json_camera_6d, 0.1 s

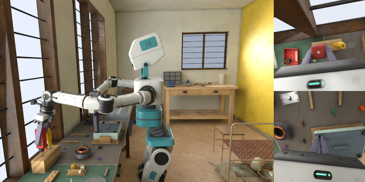R -295 282 1334, 2 99 14, 29 -14 95, 8. L -532 270 995, -28 95 16, 4 -15 99, 42. Base. Camera 576, -2 -99 -15
{"right": {"position": [-0.295, 0.282, 1.334], "rotation": [-0.957, -0.023, 0.289, 0.289, -0.141, 0.947], "gripper": 0.008}, "left": {"position": [-0.532, 0.270, 0.995], "rotation": [-0.960, -0.281, -0.001, 0.043, -0.149, 0.988], "gripper": 0.042}, "base": [0.000, 0.000, 0.000]}

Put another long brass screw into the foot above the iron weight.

{"right": {"position": [-0.295, 0.283, 1.335], "rotation": [-0.955, -0.033, 0.294, 0.296, -0.140, 0.945], "gripper": 0.020}, "left": {"position": [-0.531, 0.269, 0.995], "rotation": [-0.960, -0.281, -0.001, 0.043, -0.149, 0.988], "gripper": 0.032}, "base": [0.000, 0.000, 0.000]}
